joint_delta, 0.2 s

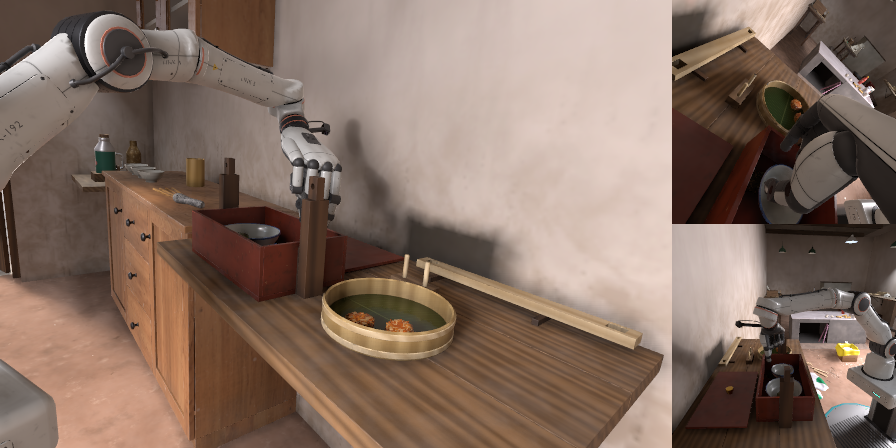R joints 1 41 56 -80 127 64, 681 -143 133, -9 -1 -100, -39 -92 4, 31, tips 22 30 176, 22 103 178, 9 61 105, -14 57 94, -31 55 85. Torso joints 369. Base. Camera -16 -585 307, 85 47 -22, 50 -86 8

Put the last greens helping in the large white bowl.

R503521495503506521501t500500500i500500500m500500500r500500500l500500500 B500500500
